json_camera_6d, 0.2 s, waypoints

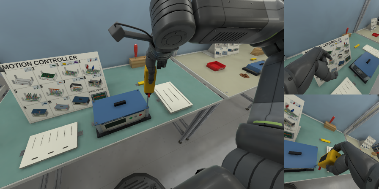R 32 -69 389, -3 69 72, 3 -72 69, 36, tips 15 21 124, 23 72 125, 6 73 125, -11 43 56, -22 42 51. L -494 -67 330, 62 53 57, 5 70 -71, 30, tips 15 -15 124, 15 -78 126, 6 -44 74, -10 -40 66, -22 -38 59. Base. Camera 501, 2 -71 -70
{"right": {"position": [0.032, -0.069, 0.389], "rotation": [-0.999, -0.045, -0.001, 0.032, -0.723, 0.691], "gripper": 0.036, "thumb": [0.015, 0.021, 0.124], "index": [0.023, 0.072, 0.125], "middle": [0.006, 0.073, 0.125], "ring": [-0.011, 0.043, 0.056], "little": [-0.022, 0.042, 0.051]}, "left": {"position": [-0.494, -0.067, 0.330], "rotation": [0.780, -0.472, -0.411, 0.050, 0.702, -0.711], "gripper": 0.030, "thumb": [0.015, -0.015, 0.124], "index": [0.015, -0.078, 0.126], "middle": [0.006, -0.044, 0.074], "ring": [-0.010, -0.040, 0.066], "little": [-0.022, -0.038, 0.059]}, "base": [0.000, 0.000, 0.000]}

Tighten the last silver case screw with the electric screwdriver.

{"right": {"position": [0.032, -0.066, 0.393], "rotation": [-0.999, -0.043, 0.003, 0.033, -0.719, 0.694], "gripper": 0.021, "thumb": [0.018, 0.050, 0.116], "index": [0.022, 0.059, 0.122], "middle": [0.006, 0.060, 0.121], "ring": [-0.011, 0.043, 0.055], "little": [-0.021, 0.042, 0.051]}, "left": {"position": [-0.494, -0.067, 0.330], "rotation": [0.781, -0.472, -0.410, 0.050, 0.701, -0.711], "gripper": 0.030, "thumb": [0.015, -0.015, 0.124], "index": [0.015, -0.078, 0.126], "middle": [0.006, -0.044, 0.073], "ring": [-0.010, -0.040, 0.066], "little": [-0.021, -0.039, 0.059]}, "base": [0.000, 0.000, 0.000]}
